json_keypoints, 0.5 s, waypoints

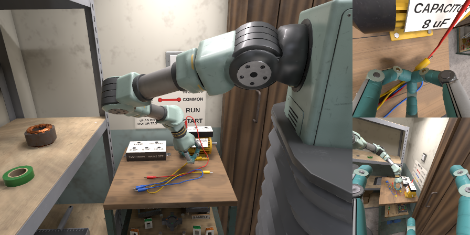R 449 -156 519, 3 100 -9, 95 -6 -29, 142, tips 0 -82 147, 71 41 147, -71 41 147. L 420 398 48, 28 -31 -91, 57 -71 41, 0, tips 0 5 134, 7 -2 135, -7 -2 135. Base. Camera -415 251 558, 91 24 -35, 25 -97 -2
{"right": {"points": [445.7, -275.7, 530.0, 372.1, -151.6, 542.6, 526.8, -160.9, 495.2], "thumb": [0.0, -81.8, 146.7], "index": [70.7, 40.8, 146.7], "middle": [-70.7, 40.8, 146.7]}, "left": {"points": [386.5, 434.8, 157.6, 425.2, 390.8, 52.4, 413.9, 405.1, 44.2], "thumb": [0.0, 5.0, 133.8], "index": [6.6, -2.4, 134.5], "middle": [-6.6, -2.5, 134.6]}, "base": [0.0, 0.0, 0.000]}

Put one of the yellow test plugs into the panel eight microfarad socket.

{"right": {"points": [445.6, -275.9, 530.1, 372.0, -151.8, 542.7, 526.7, -161.1, 495.1]}, "left": {"points": [381.8, 448.5, 229.5, 437.2, 425.1, 122.3, 426.7, 477.0, 118.7], "thumb": [0.0, -18.4, 109.8], "index": [-24.4, 13.7, 96.0], "middle": [24.3, 13.7, 96.0]}, "base": [-0.1, -0.1, 0.000]}
